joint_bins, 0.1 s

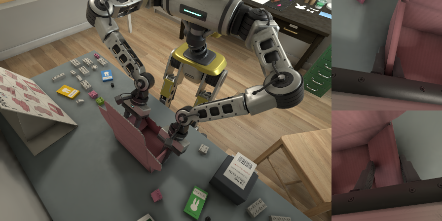R joints 93 8 -124 92 58 -60 109, 494 -17 50, 48 -4 -88, -13 -99 -3, 50. L joints 88 38 -125 100 43 -44 83, 514 172 22, 50 -7 -86, -13 -99 0, 9. Torso joints 414. Base. Camera 764 325 699, -52 -33 -79, -58 81 5

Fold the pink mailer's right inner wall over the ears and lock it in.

125 127 126 128 122 126 133 112 128 128 128 128 128 128 128 15 128 128 128 128
